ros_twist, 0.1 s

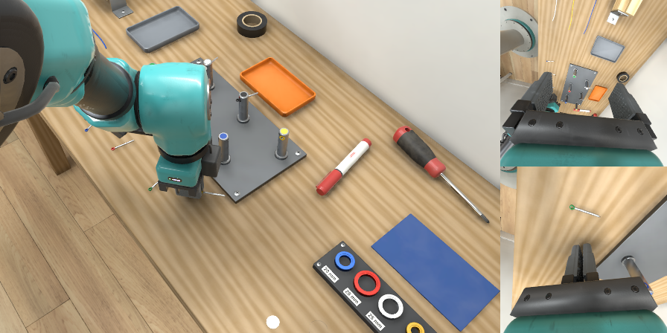R 603 2 27, 0 0 -100, 75 66 0, 4. L 674 358 296, 0 1 -100, 99 17 0, 94. Camera 408 -373 645, 38 45 -81, 79 -61 2

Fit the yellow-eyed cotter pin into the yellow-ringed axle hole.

right_twist: {linear: {x: 0.038, y: -0.039, z: 0.069}, angular: {x: 0.00, y: 0.00, z: 0.63}}
right_gripper: {position: 0.001}
left_twist: {linear: {x: 0.000, y: 0.000, z: 0.000}, angular: {x: 0.00, y: 0.00, z: 0.00}}
left_gripper: {position: 0.094}
